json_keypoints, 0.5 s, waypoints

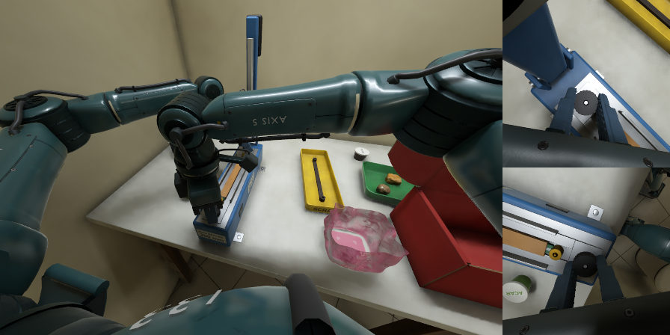R 299 159 94, 0 1 -100, -84 -54 0, 26. L 566 151 96, 26 -40 -88, -84 -54 0, 26. Base. Head 14 40. Camera 111 21 401, 74 19 -64, 25 -97 0
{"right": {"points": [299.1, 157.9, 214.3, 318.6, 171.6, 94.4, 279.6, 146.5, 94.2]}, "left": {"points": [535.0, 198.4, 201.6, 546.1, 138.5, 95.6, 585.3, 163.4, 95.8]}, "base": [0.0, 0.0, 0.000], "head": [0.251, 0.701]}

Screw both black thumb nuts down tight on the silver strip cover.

{"right": {"points": [299.1, 157.9, 214.3, 313.4, 170.2, 94.4, 284.4, 147.8, 94.2]}, "left": {"points": [531.5, 196.0, 201.6, 550.9, 140.0, 95.6, 580.3, 161.8, 95.8]}, "base": [0.1, -0.1, 0.000], "head": [0.251, 0.698]}
